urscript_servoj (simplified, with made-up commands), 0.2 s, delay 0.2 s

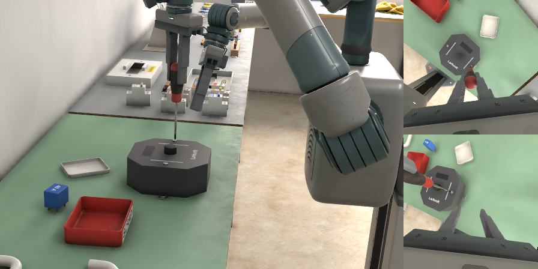R joints -40 102 58 138 -71 70 50, 419 -298 980, 22 34 -91, 18 -93 -31, 58. L joints 149 -14 -125 84 -19 68 110, 461 -175 1092, 0 0 -100, 75 -66 0, 28. Torso joints 589. Base. Camera 276 1380 1512, 7 -94 -34, -99 -9 5
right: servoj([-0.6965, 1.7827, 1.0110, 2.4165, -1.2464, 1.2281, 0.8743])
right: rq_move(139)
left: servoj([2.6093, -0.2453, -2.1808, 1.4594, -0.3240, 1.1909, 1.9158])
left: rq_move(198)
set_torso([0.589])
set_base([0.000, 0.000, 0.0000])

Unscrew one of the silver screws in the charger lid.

right: servoj([-0.6956, 1.7807, 1.0114, 2.4179, -1.2468, 1.2289, 0.8742])
left: servoj([2.4100, -0.1471, -1.9099, 1.4407, -0.6574, 1.3392, 1.2790])
left: rq_move(255)
set_base([0.000, 0.000, -0.0001])
